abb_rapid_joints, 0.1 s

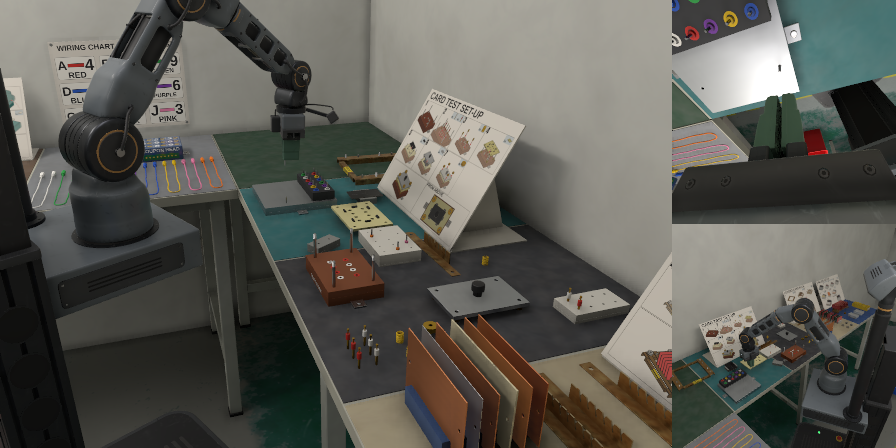R joints -5 31 98 0 54 36, 522 37 147, -6 0 -100, -52 -86 3, 2. Torso joints 523. Base. Camera -333 -1030 557, 63 67 -40, 73 -69 -1
MoveAbsJ [-4.5,30.6,98.4,0.2,54.4,35.5], vmax, fine, tool0;
g_MoveTo 2.3;
Set_torso [523.1];
Set_base [0.0,0.0,0.0];

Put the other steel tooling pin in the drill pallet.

MoveAbsJ [-10.2,34.9,91.3,0.5,56.2,50.6], vmax, fine, tool0;
g_MoveTo 0.0;
Set_base [-0.1,0.0,0.0];
